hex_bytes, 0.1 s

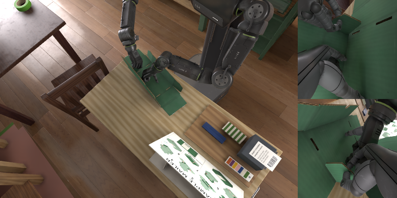R -188 1026 632, -27 93 -26, 69 0 -73, 0, tips 14 33 90, 16 44 92, 5 38 53, -8 35 47, -18 35 43. L -116 1059 556, -4 95 -31, 99 1 -11, 58, tips 12 9 104, 16 -86 105, 5 -37 62, -8 -33 56, -18 -33 50. Base. Camera 1071, -10 92 38, 99 11 0

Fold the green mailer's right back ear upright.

81B80080B800800800FE98008008008008008008008008008008008008008008008008008008008008004D88008008007F67F37F3800800800800800800800800800800800800
